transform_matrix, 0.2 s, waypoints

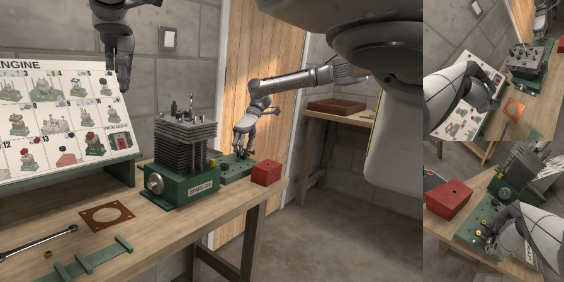R 655 -368 64, 0 0 -100, 1 100 0, 41, tips 14 22 134, 27 80 135, 7 78 135, -11 46 60. L 595 192 352, 0 0 -100, -82 58 0, 11, tips 15 -31 134, 17 -70 136, 6 -47 80, -11 -43 71. Base. Camera 42 512 422, 64 -71 -29, -73 -68 6
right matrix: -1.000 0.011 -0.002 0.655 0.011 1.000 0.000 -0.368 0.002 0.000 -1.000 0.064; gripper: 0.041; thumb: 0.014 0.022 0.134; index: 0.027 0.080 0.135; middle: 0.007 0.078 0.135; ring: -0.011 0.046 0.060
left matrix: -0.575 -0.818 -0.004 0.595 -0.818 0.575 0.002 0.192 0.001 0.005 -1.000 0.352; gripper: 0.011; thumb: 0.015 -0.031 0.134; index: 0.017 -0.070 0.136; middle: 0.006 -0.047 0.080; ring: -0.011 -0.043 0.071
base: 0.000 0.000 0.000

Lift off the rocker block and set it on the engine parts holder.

right matrix: -1.000 0.011 -0.002 0.655 0.011 1.000 -0.001 -0.368 0.001 -0.001 -1.000 0.063; gripper: 0.027; thumb: 0.014 0.024 0.133; index: 0.026 0.078 0.134; middle: 0.006 0.077 0.135; ring: -0.011 0.045 0.061
left matrix: -0.575 -0.818 -0.005 0.595 -0.818 0.575 0.001 0.192 0.001 0.005 -1.000 0.352; thumb: 0.016 -0.031 0.135; index: 0.017 -0.069 0.136
